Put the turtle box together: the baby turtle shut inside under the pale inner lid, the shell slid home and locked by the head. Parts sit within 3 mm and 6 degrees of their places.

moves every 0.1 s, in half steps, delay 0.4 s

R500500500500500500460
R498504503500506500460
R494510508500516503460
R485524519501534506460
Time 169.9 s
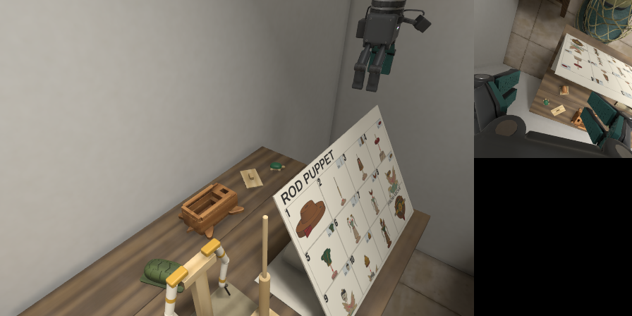C534 R571569420500600499443499418112e600465312

R475536532501552508480e471514534
R468548541500568510500e472518546
R466554547497578513500e454528546
R465556549496582515500e440538542
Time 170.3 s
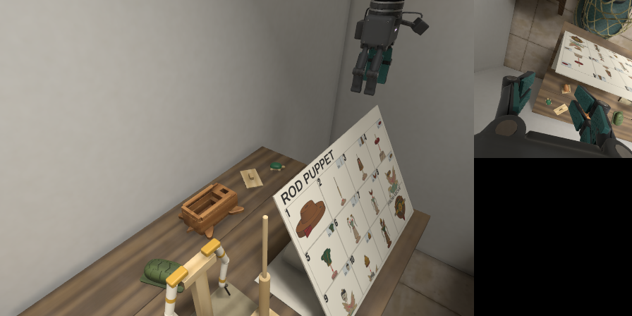C534 R570571421498600499436498423062e599466313

R462556549496582515500e438542541
R462556546493582515500e442544539
R461554543492582517500e446544537
R456556537491580518500e470530542
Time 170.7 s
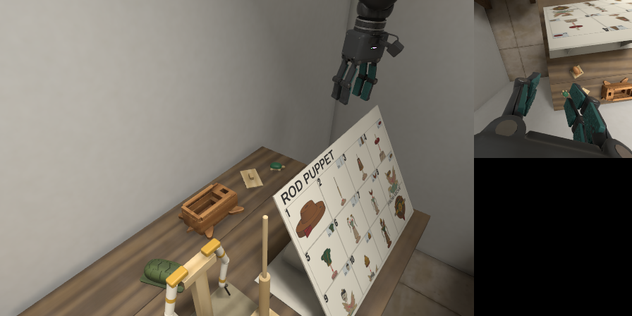C534 R564582431491600501406491467056e590471322

R451556528488580519500e481524541
R450554519485580519500e471530531
R443556511484580518500e482522529
R438556505481580518500e484522528
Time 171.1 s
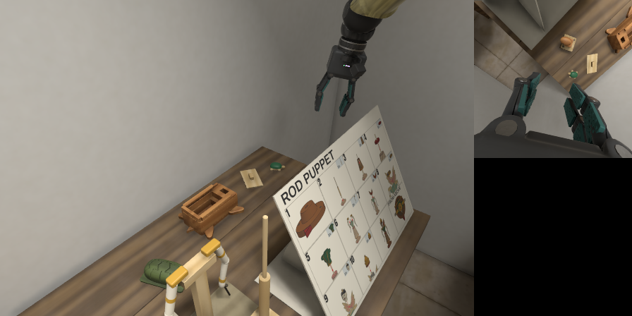C534 R555595441481598504406481529056e577480331

R441554505480578520500e470532520
R439556503478578521500e485524529
R435556503476576522500e493518535
R446554504477570520500
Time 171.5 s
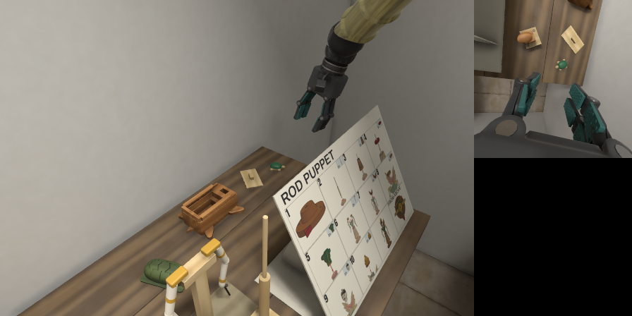C534 R543607445472596506443478579056e572486339

R453556502479558517500
R466548499486538512500
R486536499494518505500
R497520500
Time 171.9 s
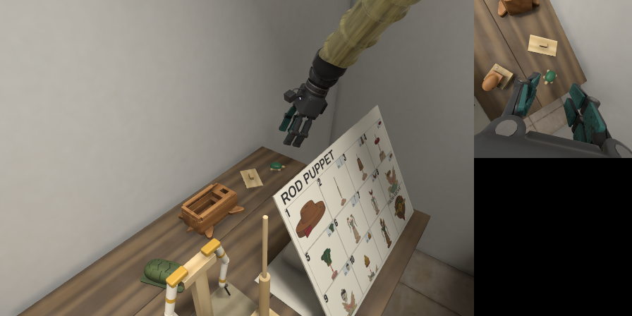C534 R530620446463592509499490600056e568492345

hold
hold
hold
hold
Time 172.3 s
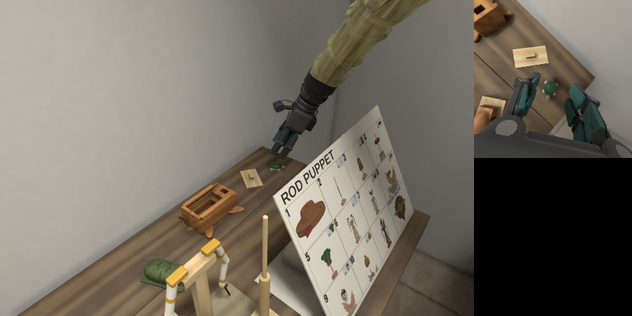C534 R524629446459591510524500597056e564498350

R500502500500500500470
R500510500
R501520498
R501534498500498500500e495514516
R501542498e493520522
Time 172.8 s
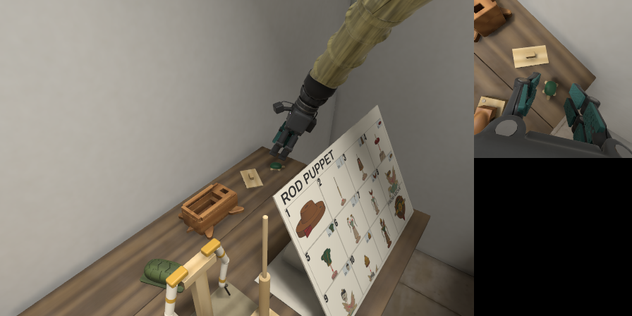C534 R524630446459591510524500597056e564498350

R500536500e497516520
R500526500e498512516
R501518498e497508510
R501514498500498500500e498506509
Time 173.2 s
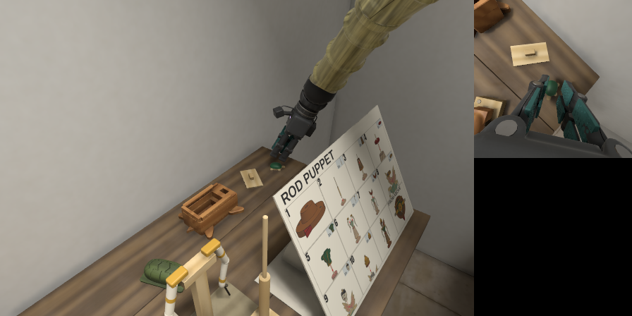C534 R525634446459591510523500597026e563500353

Re499504504
hold
R498498499
R498500499500500500474
